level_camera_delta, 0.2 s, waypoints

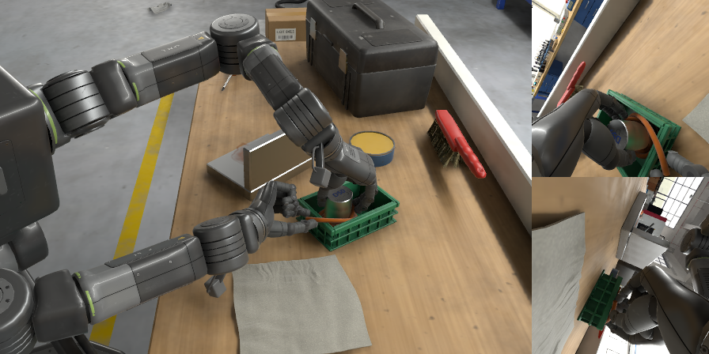R 70 624 750, 89 34 30, -32 0 95, 6, tips 15 32 124, 15 62 126, 6 44 74, -10 40 66, -21 39 59. L 143 627 798, -9 97 23, -99 -7 -9, 49, tips 12 -7 124, 26 -71 127, 8 -70 128, -11 -43 56, -22 -42 51. Camera 1503, 0 58 81, 100 0 0

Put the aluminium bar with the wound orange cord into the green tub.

R493496496500500500499t500500500i500500500m500500500r500500500l500500500 L499502500500500501485t506458491i495524492m497524490r500500500l501501500
